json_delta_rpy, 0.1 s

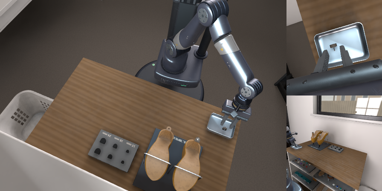R 453 302 32, 34 -6 -94, -15 -99 0, 31. Base. Camera 891 -4 978, -45 -10 -89, -25 97 2

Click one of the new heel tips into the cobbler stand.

{"arm": {"position": {"x": 0.5, "y": -1.0, "z": 9.1}}}
